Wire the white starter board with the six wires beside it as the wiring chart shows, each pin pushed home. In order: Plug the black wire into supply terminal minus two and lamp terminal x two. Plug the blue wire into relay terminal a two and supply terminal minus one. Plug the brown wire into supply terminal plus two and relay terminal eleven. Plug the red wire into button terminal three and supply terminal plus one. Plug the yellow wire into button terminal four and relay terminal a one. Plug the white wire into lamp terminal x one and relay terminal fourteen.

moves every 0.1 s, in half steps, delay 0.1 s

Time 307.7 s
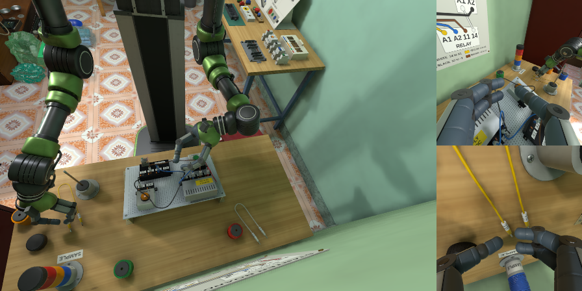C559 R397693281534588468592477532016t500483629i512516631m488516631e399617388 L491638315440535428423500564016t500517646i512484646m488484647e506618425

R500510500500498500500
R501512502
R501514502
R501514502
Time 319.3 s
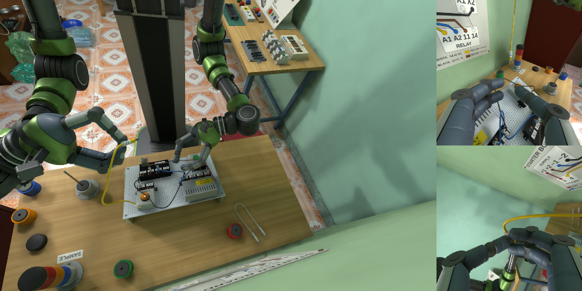C559 R469582298599508510497589454000t500493630i512509631m488505630e404611368 L491638315440535428423500564016t500517646i512484646m488484647e506618425

hold
hold
hold
hold
L495498499503496501500
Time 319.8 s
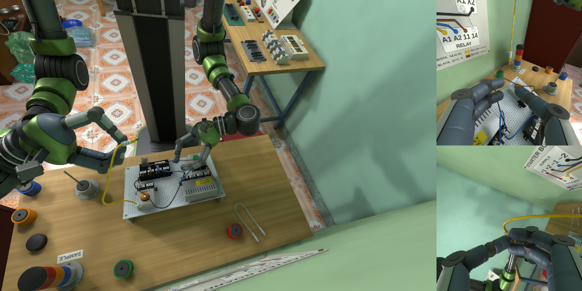C559 R469582298599508510497589454000t500493630i512509631m488505630e404611368 L491638315440535428423500564016t500517646i512484646m488484647e506618425

L488500495506488503500
L477500488514480504500
L468500481519470505500
L464500477523466507500
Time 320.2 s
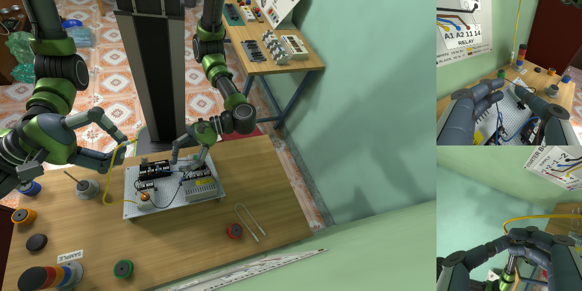C559 R470582298599508510497589454000t500493630i512509631m488505630e404611368 L489638314445537425419496558016t500517646i512484646m488484647e506618426

L462498474523462507500
L460500475524462509500
L460498475523462507500
L460500475524462509500
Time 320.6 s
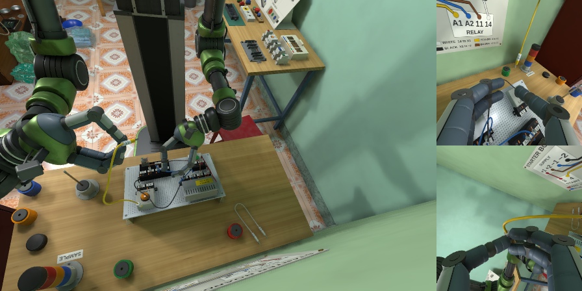C559 R469582298599508510497589454000t500493630i512509631m488505630e404611368 L483638309460546421409486538016t500517646i512484646m488484647e507617431

L462500474524462509500
L462500474524462509500
L462498474523462507500
L460498475523462507500
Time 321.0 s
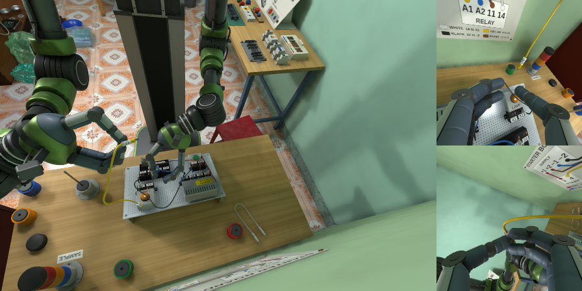C559 R469582298599508510497589454000t500493630i512509631m488505630e404611368 L477639304475556421404478515016t500517646i512484646m488484647e510617432

L459498473525462506500
L459498473524462509500
L461498472524464509500
L464500466521466508500
